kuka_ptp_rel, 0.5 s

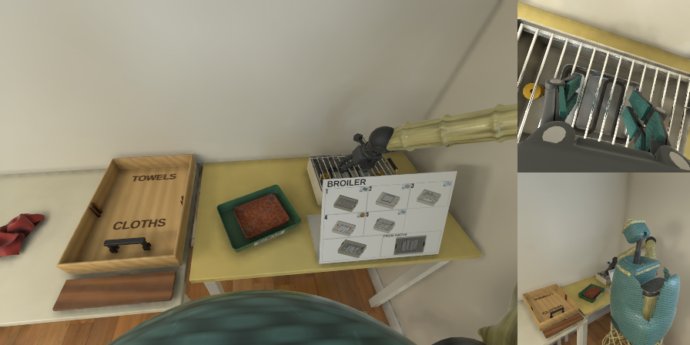R joints 125 55 23 107 75 34 56, 756 -441 102, 40 0 -92, 0 -100 0, 80. Torso joints 779. Base. Head -4 47. Camera 130 -7 767, 68 -5 -73, -7 -100 0

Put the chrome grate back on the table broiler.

PTP_REL {A1 6.08, A2 1.69, A3 -1.05, A4 2.62, A5 3.89, A6 3.41, A7 -3.43}
GRIP(86.7)
